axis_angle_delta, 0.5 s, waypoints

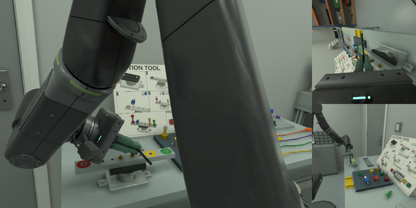R 460 54 107, 11 -86 -50, -6 49 -87, 4. Base. Camera 18 194 364, 88 -38 -29, -37 -92 7

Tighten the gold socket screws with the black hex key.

position: 0.3 0.7 0.0; rotation: -0.01 0.01 -1.00 18.8; gripper: 0.0
base: 0.0 0.0 0.0
